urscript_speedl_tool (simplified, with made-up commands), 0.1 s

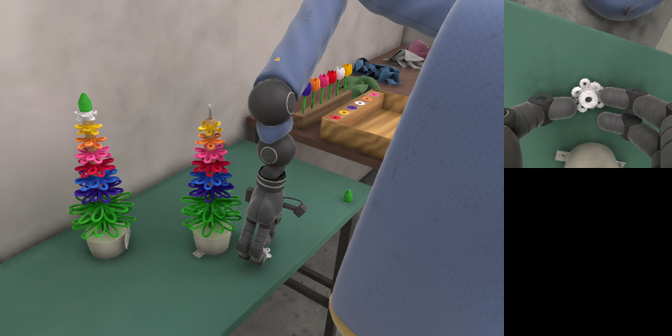R 36 659 791, -9 100 1, -42 -3 -91, 23, tips 0 -24 159, 15 22 161, -15 22 160. Camera 674, 1 49 87, 100 -3 0

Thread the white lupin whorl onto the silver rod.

speedl(in_tool([0.000, 0.000, 0.000, 0.00, 0.00, 0.00]), a=5)
rq_move(216)
set_thumb([0.000, 0.000, 0.000])
set_index([0.000, 0.000, 0.000])
set_middle([0.000, 0.000, 0.000])
